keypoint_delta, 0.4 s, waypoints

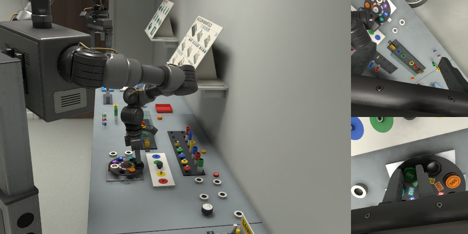R -108 755 1300, 15 99 4, 19 1 -98, 23. L -290 305 1409, 0 100 0, -71 0 71, 110. Base. Camera 808, 3 39 92, 100 -7 0

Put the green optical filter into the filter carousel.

R500501500497500515503500485 L500500500 B500500500
